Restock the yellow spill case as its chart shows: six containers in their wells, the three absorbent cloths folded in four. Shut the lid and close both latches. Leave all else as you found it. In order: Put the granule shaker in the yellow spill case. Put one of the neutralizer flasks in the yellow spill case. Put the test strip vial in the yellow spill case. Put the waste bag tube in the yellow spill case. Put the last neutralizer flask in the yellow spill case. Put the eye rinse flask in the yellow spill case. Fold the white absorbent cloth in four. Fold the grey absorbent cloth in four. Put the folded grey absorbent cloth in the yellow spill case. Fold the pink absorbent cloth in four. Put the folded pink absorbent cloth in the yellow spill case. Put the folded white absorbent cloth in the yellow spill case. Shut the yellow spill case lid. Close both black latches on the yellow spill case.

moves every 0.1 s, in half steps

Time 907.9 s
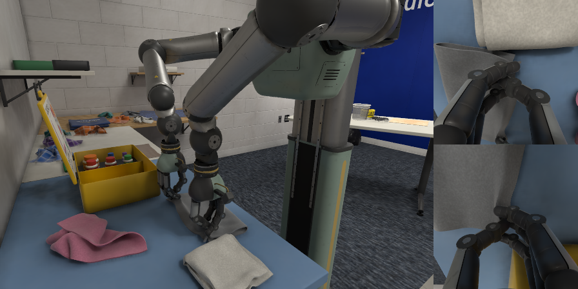C516 R464596435500600500422500438000t500497641i523492642m500506649r477491641e441483491 L493595389500600500416500446000t500496640i523510641m500488648r477505642e525479339

R509480504t500510495 L508480506
R509480504 L508482506t500491495r500501500
R509484502 L506486507
R506488501 L505490503
Rr500499501
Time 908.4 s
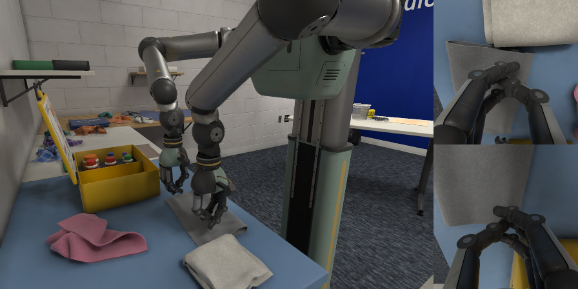C516 R465592435500600500422500438000t500497641i523492642m500506649r477491641e441481492 L494591390500600500416500446000t500496640i523510641m500487648r477506642e525477339

R502498501r500499500 L502498501m500517493
Rt500510494i500502500m500486492r500503500 Lt500502501i500490503m500510496r500494503
Rt500508496i500503501m500487493r500504501 Lt500504502i500489504m500509497r500493503
Rt500501499i500506503m500491495r500507503 Lt500507503i500489504m500507498r500493504
Rt500495502i500508504m500495497r500508504 Lt500506502m500505498r500495502
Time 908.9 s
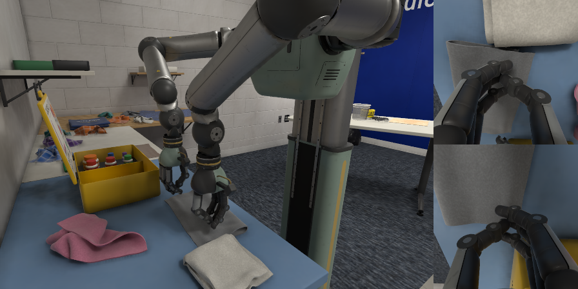C516 R465592435500600500422500438000t500497641i523496643m500508648r477496643e441481492 L494591390500600500416500446000t500501642i523500645m500488648r477499645e525477339

Rt500492503i500508504m500496498r500508504 Lm500505498
Ri500505502r500505502 Lt500502501r500499500
Rt500494502i500504501m500498499r500504501 L500498500t500502501i500498501m500503499r500499501
R500498500t500489502i500512501m500508500r500512501 L498500499t500511502i500489502m500494500r500490502
R500500498502502500500t500479502i500525501m500516500r500525501 L495502495501502498500t500525503i500478502m500487500r500478502
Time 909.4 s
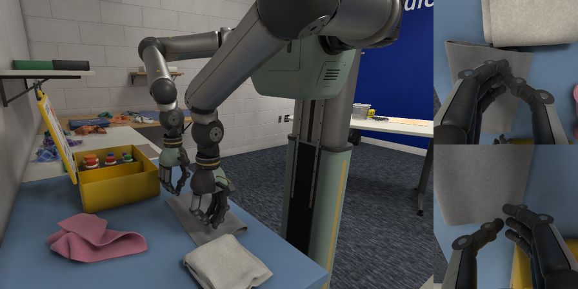C516 R465592435500600500422500438006t500486644i523508646m500510648r477508646e441481492 L493591390501600500416501446004t500508644i523492647m500487647r477492647e525477339

R497502497t500475501i500527501m500528500r500527501 L490502492501504496500t500529501i500475500m500481499r500475500
R497504495501502498500i500522500r500522500 L487504489501504496500t500525500m500480499
R495504495501504498500m500514499 L487504489503506495500t500515499i500485499m500487499r500485499
R497502495501504498500 L488504491503506497500
R497502495501504498500t500498500 L486504491503504497500t500503500
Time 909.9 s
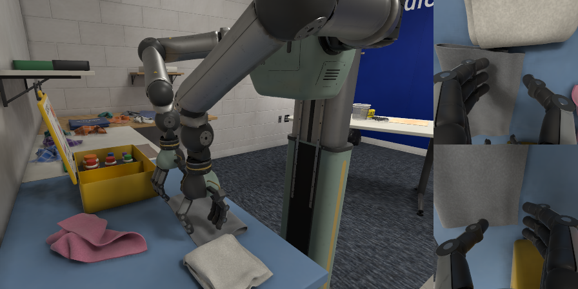C516 R464593434503600502420503440053t500464645i523534647m500534647r477534647e441482491 L490593387505600502413505450053t500536645i523466647m500466647r477466647e525477340

R497502495 L488504491503504495500
R497502497502502500500i500501500 L490502492
R498502499 L495502495500502498500
R500500500500502500500
hold
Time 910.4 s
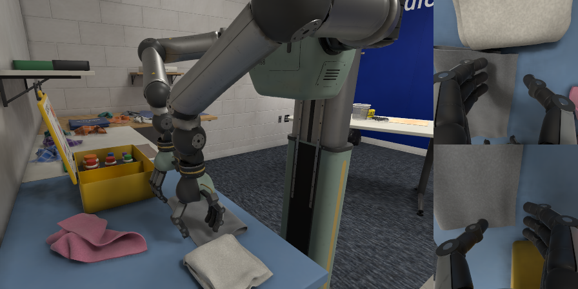C516 R463594433503600503419504442054t500464645i523534647m500535647r477534647e441482490 L487593385507600503413508452054t500537645i523465647m500465646r477465647e524477341

hold
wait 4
R502502501 L502502500
R502506501 L502504500
R502510500 L502508500
R502512500500500498500e502504491 L500512502502500500500
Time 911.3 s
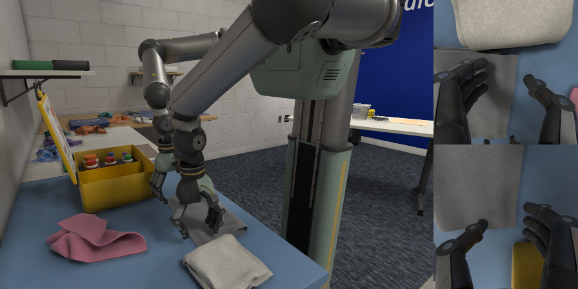C516 R463595433503600503419504442054t500464645i523534647m500535647r477534647e441483490 L487595385507600503413508452054t500537645i523465647m500465646r477465647e524478341

R502514501 L500514502
R500512502 L502512500
R502510500 L502510500500500502500
R502506500 L502506500
hold
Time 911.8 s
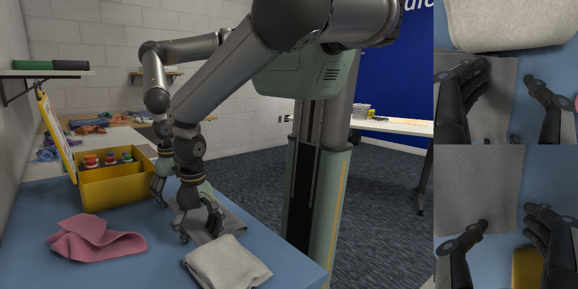C516 R463599433504600503419505442054t500464645i523534647m500535647r477534647e442485489 L487598385507600504413508452054t500537645i523465647m500465646r477465647e524481341

hold
hold
hold
R502500500
R500500500
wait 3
L502500501
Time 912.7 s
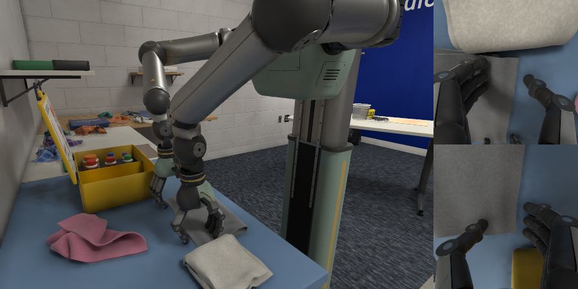C516 R463599433504600503419505442054t500464645i523534647m500535647r477534647e442485489 L487598385507600504413508452054t500537645i523465647m500465646r477465647e524481341

R502502501 L502502501
R502504501 L502504501
R502504501 L502506501
R502504501
Rr500501500 L502504501
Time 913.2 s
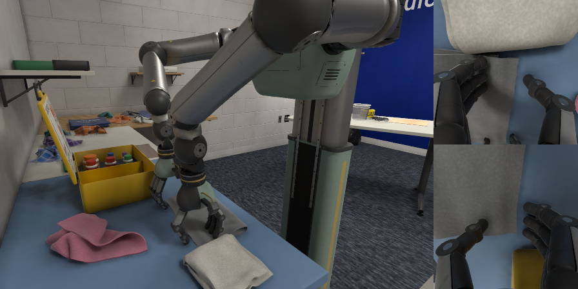C516 R463600433504600502419504442054t500464645i523534647m500535647r477534646e442485489 L487598385506600504413507452053t500536645i523465647m500465646r477465647e524481341

hold
R502504501
hold
Rt500501501 Lt500501500r500501500
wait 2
Rt500503500i500496500m500496500r500497500 L502504501t500497500i500503500m500503500r500504500
Rt500506500i500495500m500495500r500495500 Lt500495500i500505500m500505500r500505500
Ri500495500m500495500 Lr500505500
Rt500506500i500495500m500495500r500495500 Li500505500m500505500r500505500
Rt500506500i500495500m500495500r500495500 Lt500496500i500505500m500505500r500505500
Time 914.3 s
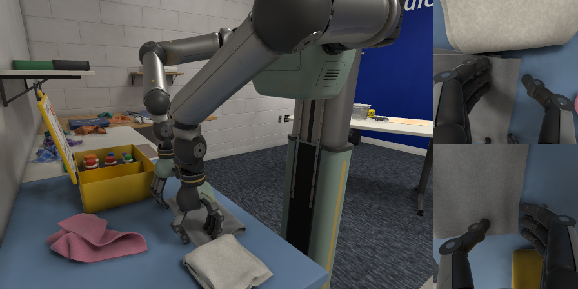C516 R463600433504600503419505442045t500467645i523529647m500530647r477530646e442485489 L487598385506600504413507452046t500533645i523469647m500469646r477469647e524481341

Rt500506500i500494500m500495500r500495500 Lt500495500i500505500m500505500r500505500
Rt500506499i500494500m500495500r500495500 Li500505500m500505500r500505500
R500504500t500506499i500494500m500495500r500495500 Lt500496500i500505500m500505500r500505500
Rt500506500i500494500m500495500r500495500 Lt500496500i500505500m500505500r500505500
Rt500505500i500494500m500495500r500495500 Lt500496500i500505500m500505500r500505500
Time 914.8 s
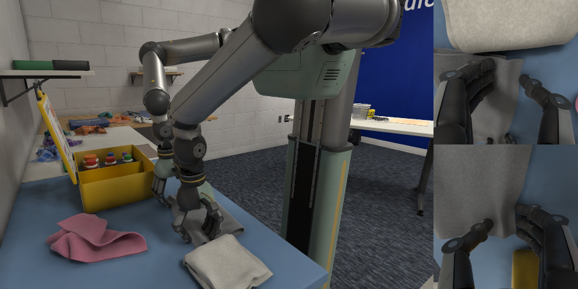C516 R463600433504600503419505442033t500473645i523521647m500523647r477522646e442485488 L487598385506600504412508452036t500529645i523476647m500476646r477475647e524481341

R502506501t500505500i500494500m500495500r500495500 Lt500496500i500505500m500505500r500505500
Rt500505500i500494500m500495500r500495500 Lt500496500i500505500m500505500r500505500
R500504500t500501500i500494500m500495500r500495500 L502506500t500496500i500505500m500505500r500505500
Ri500494500m500495500r500495500 Lt500496500i500505500m500505500r500505500
Ri500494500m500495500r500495500 Lt500496500i500505500m500505500r500505500
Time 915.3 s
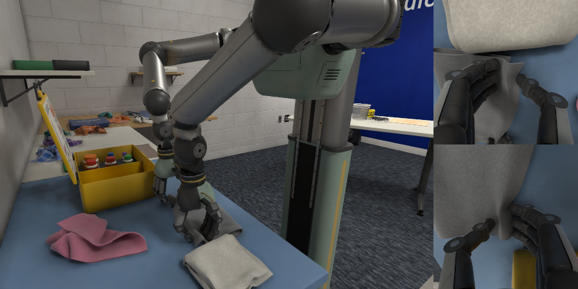C516 R463600433505600503419506442023t500474645i523512647m500516647r477515646e442485488 L488598385507600504412508452024t500524645i523482646m500482646r477481647e524481341

Ri500494500m500495500r500495500 Lt500496500i500505500m500504500r500505500
Ri500494499m500495500r500495500 Lt500496500i500504500m500504500r500505500
Ri500494499m500495500r500495500 L500504498t500496500i500504500m500504500r500505500
Ri500494500m500495500r500495500 Lt500496500i500504500m500504500r500505500
Ri500495500m500495500r500495500 Lt500496500i500504500m500504500r500505500
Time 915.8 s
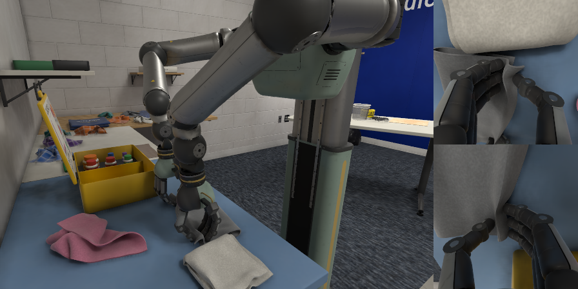C516 R463600433505600503419505442017t500474645i523504647m500508647r477508647e442485488 L488598385507600505412508452013t500519645i523488646m500488646r477487647e524481341

Ri500496500m500494500r500495500 Lt500496500i500504500m500504500r500505500
Rm500494500r500495500 Lt500496500i500504500m500504500r500505500
Rm500494500r500495500 Lt500496500i500504500m500504500r500505500
Rt500509498i500495498m500496498r500496498 Lt500495500i500504500m500504500r500505500
Rt500517495i500491496m500492495r500493496 Lt500495500i500504500m500504500r500506500
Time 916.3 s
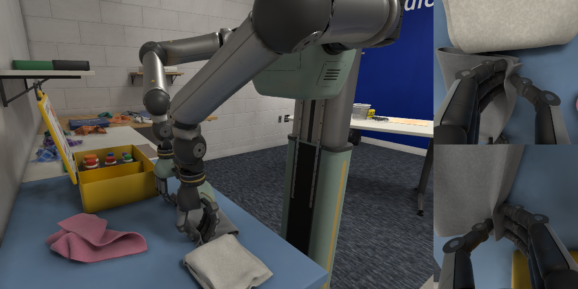C516 R463600433505600503419505442011t500474645i523500647m500503648r477501647e442485488 L487598385507600505412508452006t500515645i523493646m500492647r477492647e524481341

Rt500524491i500489494m500489493r500491494 Lt500494500i500504501m500505500r500506500
Rr500493496 Lt500498499i500504500m500501499r500501499
Rt500517493m500489495r500495498 L502506500i500505500m500501499
R500504502 L502504500t500489496i500504498m500506498r500507498
R500506502 Lt500481492i500507496m500510496r500511496
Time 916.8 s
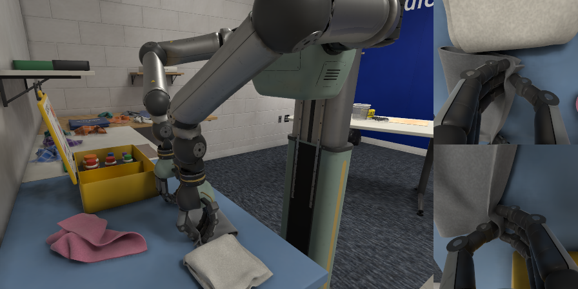C516 R463600433504600503419505442003t500482643i523494644m500503646r477494642e442486488 L487598385507600504413508452005t500514646i523497647m500492647r477495647e524481341

Lt500476488i500510494m500513494r500513494
L502506500i500508496r500511495
R500504502
hold
Lm500514495r500508496
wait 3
R501506504
L504506499
hold
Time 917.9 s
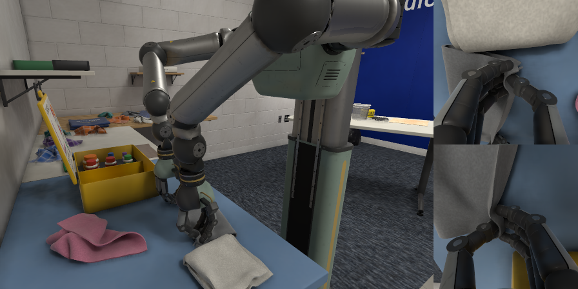C516 R463600433504600503419505442003t500482643i523494644m500503646r477494642e442486489 L487598385507600504412508452002t500511645i523502644m500491647r477500645e524481341

R500504502
hold
L504504499
R503506503
L504506499
hold
R500504502
hold
hold
R503506503
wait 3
R503500503 L506500501
R506494507500498502500 L509494502
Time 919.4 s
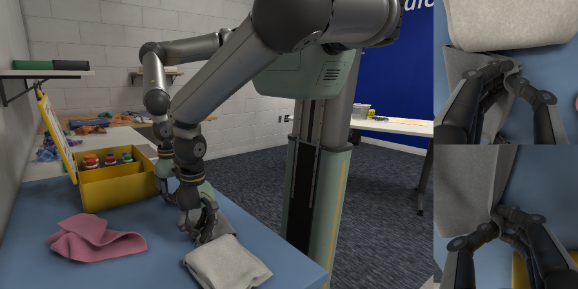C516 R463599433504600503419505442003t500483643i523494644m500503646r477493642e442486489 L488598386507600504412508452002t500510645i523502644m500491647r477500645e524481341

R510488508499496502500 L511488504498500500500
R512482509499496502500m500487495 L514482505
R514478509499496502500 L514476507499498502500
R514476509500496502500 L514476507499498502500t500481490
R512476507500496500500m500487494r500498499 L514478507
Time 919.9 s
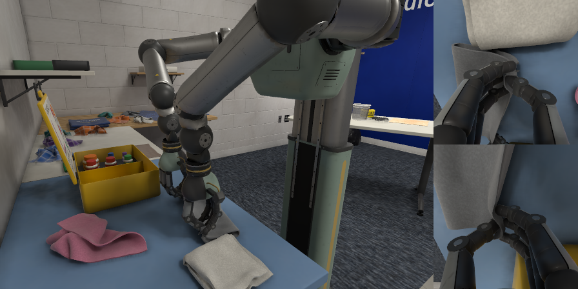C516 R466594435502600502421503439002t500483643i523494644m500503647r477493642e441483490 L491593387505600503413506452001t500509644i523505642m500491647r477500645e525478339

R512476507500494500500 L512478507498498500500
R512478509 L512478507499498502500m500515494
R512478509500496502500r500499500 L512478507499500502500
R512476507499496502500 L512478507
R512478507499496502500 L512478506498498500500
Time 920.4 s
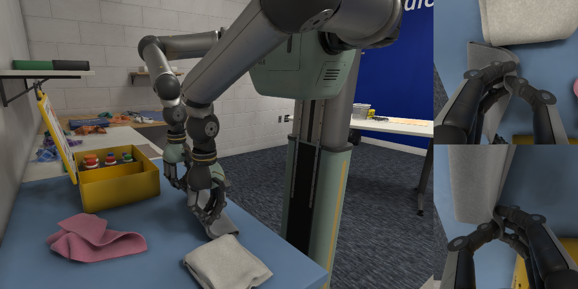C516 R469588436501600501423502436002t500483643i523494644m500503647r477492642e440480492 L493587389504600502413504451001t500509644i523505642m500491647r477500645e526475338

R510482508500496500500e499486502 L512482506
R507486504e500488498 L507488504
R505492503500498500500e500496500 L504492501
Re500500500
hold
hold
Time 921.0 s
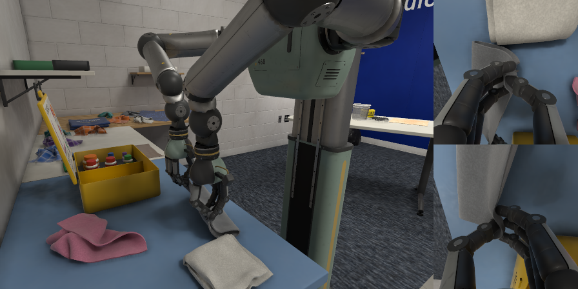C516 R470586437501600501424501435002t500483643i523494644m500503647r477492642e440477493 L494585390504600502413504450001t500509644i523505642m500491647r477500645e526473338

R502496500t500511496i500497499m500490496r500502501 L500498502t500486493i500498501m500512496r500505498
R503494497t500507498i500499500m500492497r500503502 L499494504t500490495i500497502m500510497r500503499
R503492497t500504499i500501500m500493497r500504502 L499492506t500492496i500496502m500509497r500502499
R503492497t500503499i500501500m500494498r500504502 L499492506t500494498i500496502m500508498r500501500
Rt500502500i500501501 Lt500495498i500496502m500507498
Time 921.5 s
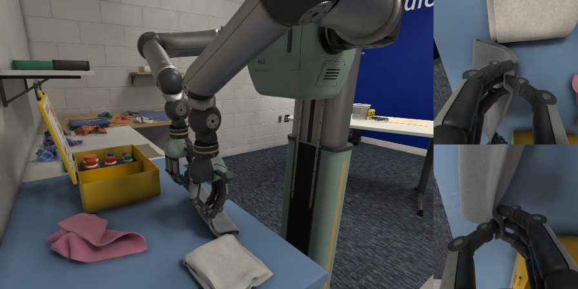C516 R470585436501600501424502435003t500482644i523496645m500503647r477496644e440477492 L494583391504600502413504450002t500510645i523502644m500491648r477500645e526472338

R504498499t500501500i500501501m500495499r500503502 Lt500496498r500499500
Rt500501500 Lt500496498
Rt500501500i500501500 Li500498501m500506498
Rt500501500 Lt500497499
Rt500501500
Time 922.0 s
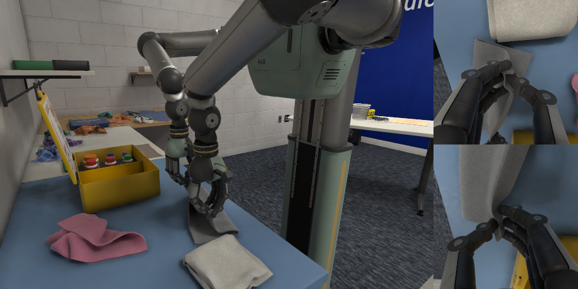C516 R471585436501600501424502435004t500481644i523498646m500502648r477498646e440477492 L494583391504600502413504450002t500511645i523499646m500491648r477499646e526472338

hold
Lm500505498
Lt500497499
Li500499500
Rt500501499r500501500
hold
Rm500497498
Rt500501500
Ri500501500
Rt500500501
R502494501m500497499
R500474502
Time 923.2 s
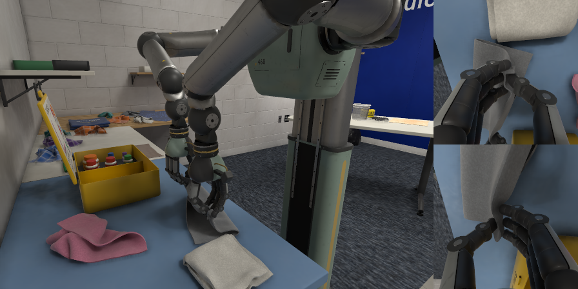C516 R471584436501600501424502435005t500479645i523500646m500502647r477499646e440476492 L494583391504600502413504450002t500511645i523499646m500491648r477499646e526472338

R500462500
R502492500
R502524501
R502506501
R500470500e500474498
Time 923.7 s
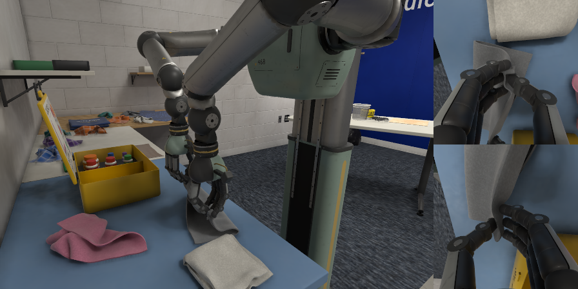C516 R471581436501600501424502435005t500479645i523500646m500502647r477499646e440476493 L494583391504600502413504450002t500511645i523499646m500491648r477499646e526472338

R502468500e500474498
hold
R502498501
hold
hold
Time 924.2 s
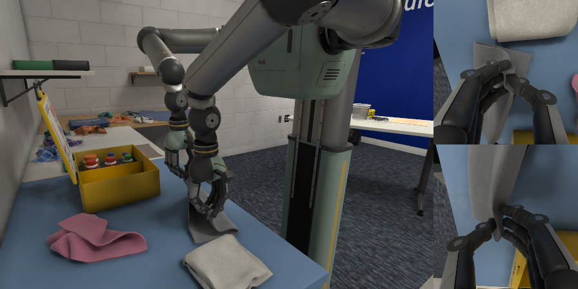C516 R471579436501600501424502435005t500479645i523500646m500502647r477499646e440472493 L494583391504600502413504450002t500511645i523499646m500491648r477499646e526472338

hold
L502498501
R502500501t500502499i500499500 Lt500496498m500506498
R498504500t500505498i500497500m500495498r500498500 Lt500493497i500501499m500507497r500502499
R496512499t500509497i500496499m500493497r500496499 L500500500t500489495i500503498m500509496r500504498
R491520496502500500500t500510496i500495498r500496498 L498502499
R488526494501500498500 L498504499
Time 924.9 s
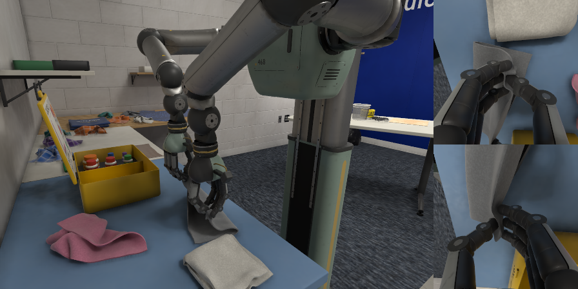C516 R469581436501600502424502435003t500481645i523497646m500501647r477496645e440474492 L494584391504600502413504450001t500510645i523501644m500491647r477501645e526473338

R486528495 L500504498
R489528496501500498500 L500504500i500501500m500510497
R488528494 L498502500
R490528494 L498502499
R491530496i500499499 L500504498
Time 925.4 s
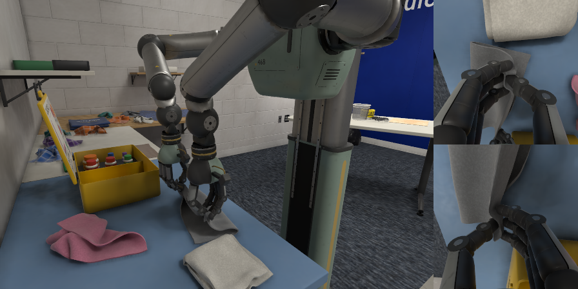C516 R466590434503600503424505435003t500481644i523496645m500502647r477495644e441479491 L493585390504600502413504450001t500510645i523501644m500491648r477501645e525473339

R493528497 L500504498
R496524499
R498516499 L500500500499500502500
R500508500
hold
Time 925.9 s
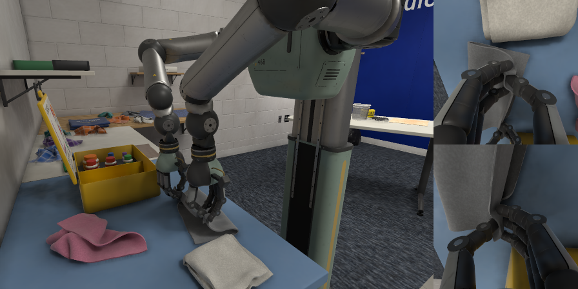C516 R464595434503600503424504435003t500481644i523496645m500502647r477495644e441483490 L492586390503600501413503450001t500510645i523501644m500491648r477501645e525474339

hold
R500498500
R498496499500502500500t500503498i500508501m500502498r500508502
R495494497t500494500i500517502m500515500r500521503
R495492497t500487501i500528502m500527500r500533502
R495492497t500486501i500522501m500524500 Lr500502500
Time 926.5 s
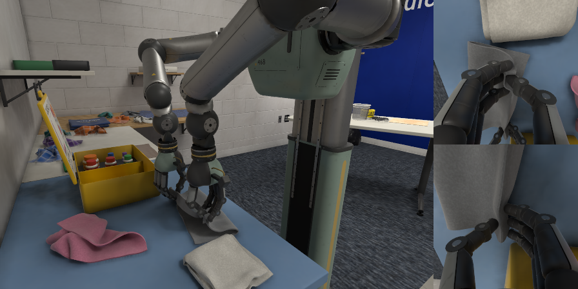C516 R463595433503600503424504435020t500477644i523511646m500514647r477513647e441482490 L492586390503600501413503450001t500510645i523501644m500491648r477501644e525474339

R498494499i500520501m500517500r500518500
Ri500512500
R500498500i500507500m500503500
Rr500501500
hold
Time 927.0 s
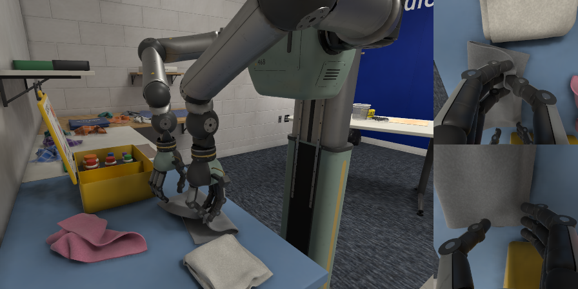C516 R462594433503600503424504435046t500467645i523531647m500531647r477531647e441482490 L492586390503600501413503450001t500510645i523501644m500491648r477502645e525474339

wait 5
R500498498
R497498495500502500500e501492487
R493498489500504500500e502494483
R491498486500506500500e503500485
R491498486500506500500e502504491
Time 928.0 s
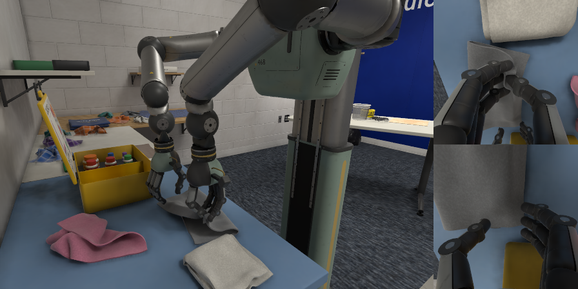C516 R461594430504600503422505437046t500467645i523531647m500531647r477531647e441481487 L492586390503600501413503450001t500510645i523501644m500491648r477502645e525474339

R491502488499506502500
R494508491499506502500
R494512493
R497516497
R502518500
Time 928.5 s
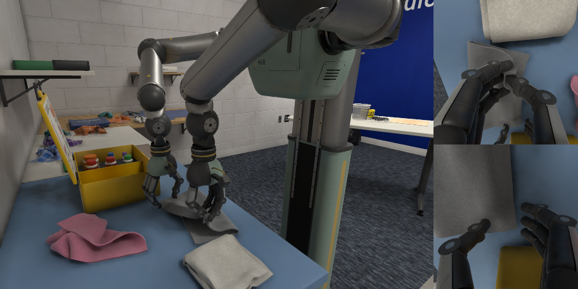C516 R458597428503600502420503440046t500467645i523531647m500531647r477531647e442483486 L492586390503600501413503450001t500510645i523501644m500491648r477502645e525474339

R502514501
R502508500500500500500
hold
R502500501
hold
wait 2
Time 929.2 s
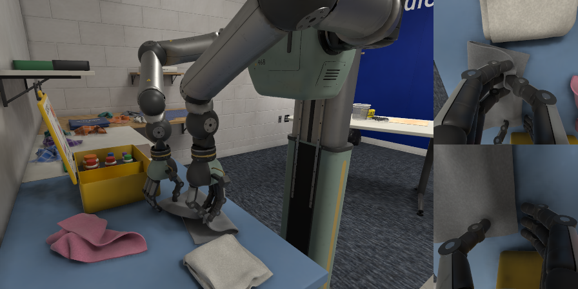C516 R458599428503600502420504440046t500467645i523531647m500531647r477531647e442485485 L492586390503600501413503450001t500510645i523501644m500491648r477502645e525474339

R502502500
hold
R502504501
hold
hold
Rt500500501
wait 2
Rt500503500i500496500m500496500r500496500
Rt500505500i500495500m500494500r500495500
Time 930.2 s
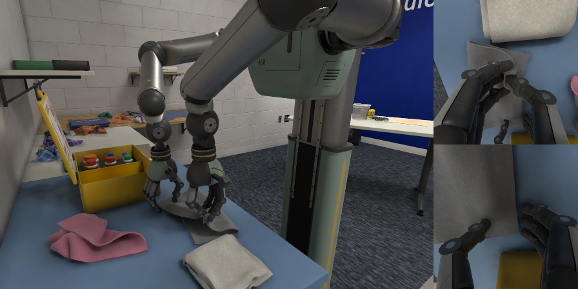C516 R459600428503600503420504440044t500468645i523530647m500530647r477530647e442485485 L492586390503600501413503450001t500510645i523501644m500491648r477502645e525474339

Rt500505500i500495500r500495500
Rt500505500i500495500m500494500r500495500
R500504500t500505500i500495500m500494500r500495500
Rt500505500i500495500m500494500r500495500
Rt500505500i500495500m500494500r500495500
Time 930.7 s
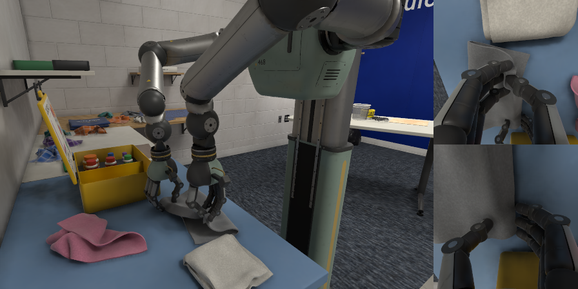C516 R459600428503600503420504440031t500472645i523522647m500521647r477522647e442485485 L492586390503600501413503450001t500510645i523501644m500491648r477502645e525474339

Rt500505500i500495500m500494500r500495500
Rt500505500i500495500m500494500r500495500
Rt500505500i500495500m500494500r500495500
Rt500505500i500495500m500494500r500495500
Rt500505500i500495500m500494500r500495500
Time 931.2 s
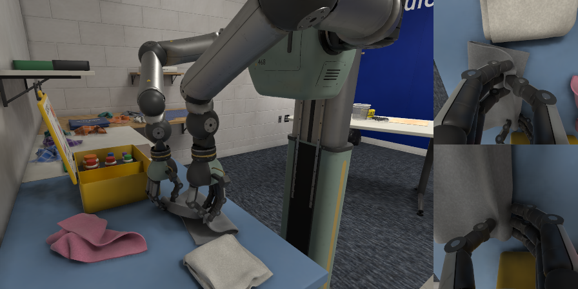C516 R459599428503600503420504440019t500476645i523515647m500512647r477515647e442485485 L492586390503600501413503450001t500510645i523501644m500491648r477502645e525474339

Rt500501500i500494500m500494500r500495500
Ri500494500m500494500r500495500
Rt500499500i500494500m500494500r500494500
Ri500494500m500493499r500494500
Ri500494500r500494500
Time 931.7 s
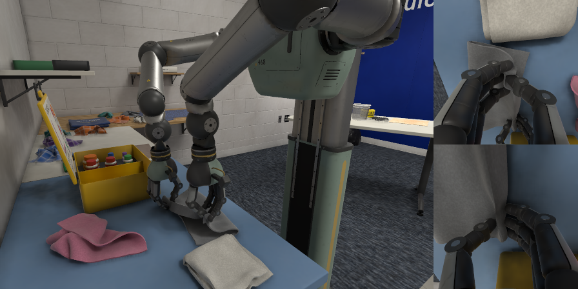C516 R459599428503600503420504440010t500476645i523507647m500504647r477507647e442485485 L492586390503600501413503450001t500510645i523501644m500491648r477502645e525474339

Ri500494499r500494499
Ri500499499m500499499r500499499
Rt500507498i500497498m500496498r500497498
Rt500513496i500495497m500493497r500495497
R500506502t500516494i500493497m500491496r500493497
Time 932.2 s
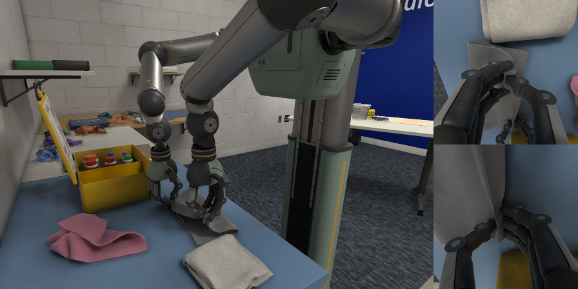C516 R459600428503600503420504440003t500480644i523501645m500501646r477501645e442485485 L492586390503600501413503450001t500510645i523501644m500491648r477502645e525474339

R500504502
Rt500512496
hold
R500504502t500512496
hold
hold
R500506502
hold
R500504502m500491496
hold
Ri500498499
Rt500512496
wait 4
R503496503
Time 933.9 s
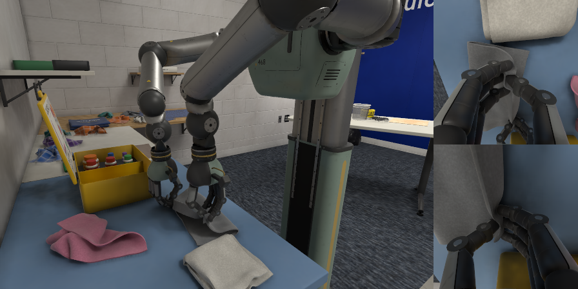C516 R459600428503600503420504440002t500482643i523496643m500501646r477497643e442486485 L492586390503600501413503450001t500510645i523501644m500491648r477502645e525474339

R505492505499498502500
R508488506499496502500m500490496r500498500
R510480508499496502500
R510474508497496503500
R511472510499494502500t500512495i500497499
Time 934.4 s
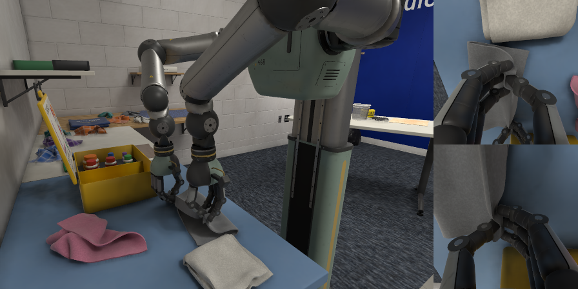C516 R460596429501600501422502438002t500483643i523496643m500502647r477496644e442483488 L492586390503600501413503450001t500510645i523501644m500491648r477502645e525474339

R511474510499494502500
R512476507499496502500
R510480506r500498499
R507484504500498500500
R505490503500498500500
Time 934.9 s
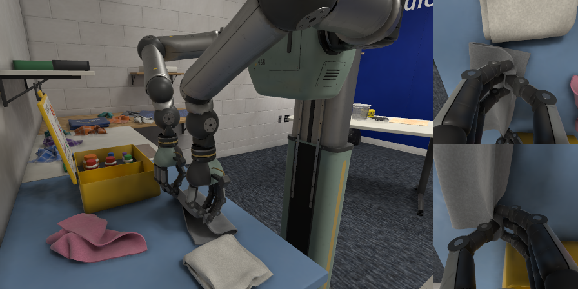C516 R463590431500600500424500435001t500483643i523495643m500502647r477495643e441480490 L492586390503600501413503450001t500510645i523501644m500491648r477502645e525474339

hold
hold
hold
R508494506500498500500 L505494503
R515486511 L512488506
R524476515500496500500 L517480510499498502500
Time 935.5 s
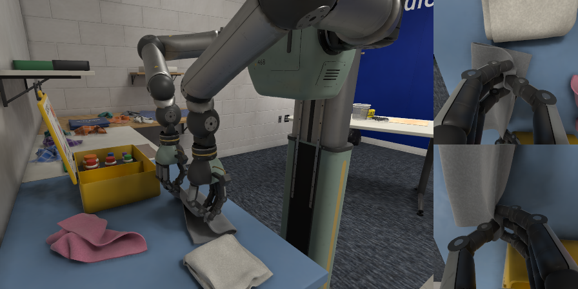C516 R464589432500600500425500434002t500483643i523495643m500502647r477495643e441479491 L493585391503600501413503450001t500510645i523501644m500491648r477502645e526473339

R529470518500494500500e497480507 L522476513499498504500
R531468519500494500500e499474502 L526476514
R534470521500496500500e500482502 L526478513499498502500
R534472521501496498500 L526480513500498500500
R534476523503494495500 L526482516503500495500
